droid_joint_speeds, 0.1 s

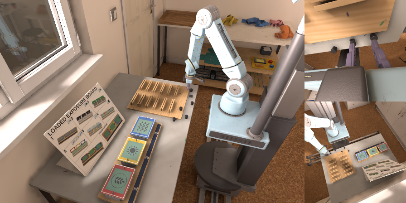R joints 24 34 -5 140 28 5 -62, 356 -161 805, 2 -3 -100, 5 -100 3, 35. Torso joints 490. Base. Camera 238 1016 1665, 24 -72 -65, -95 -31 -1

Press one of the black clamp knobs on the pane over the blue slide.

[0.53, 0.09, 0.12, -0.12, -0.18, 0.10, -0.22, 0.51, 0.000, 0.000, 0.000, 0.00]
